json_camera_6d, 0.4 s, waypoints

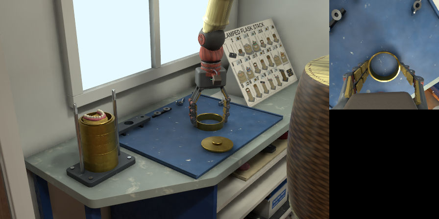R 151 33 1310, 2 92 39, 99 -9 15, 95. Base. Camera 568, -3 -92 -38
{"arm": {"position": [0.151, 0.033, 1.310], "rotation": [-0.170, -0.380, 0.909, 0.985, -0.086, 0.149], "gripper": 0.095}, "base": [0.000, 0.000, 0.000]}

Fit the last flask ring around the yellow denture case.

{"arm": {"position": [0.136, -0.010, 1.281], "rotation": [-0.170, -0.379, 0.909, 0.985, -0.087, 0.148], "gripper": 0.085}, "base": [0.000, 0.000, 0.000]}
